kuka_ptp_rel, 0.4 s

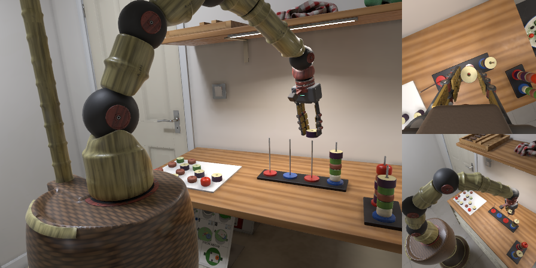R joints 18 27 24 74 3 39 -10, 739 -222 220, 26 -5 -96, -18 -98 0, 43. Torso joints 310. Base. Camera -320 -594 482, 73 65 -23, 65 -76 -8

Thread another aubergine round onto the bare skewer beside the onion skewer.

PTP_REL {A1 0.00, A2 0.82, A3 0.76, A4 0.06, A5 0.12, A6 -1.62, A7 -0.16}
GRIP(42.8)
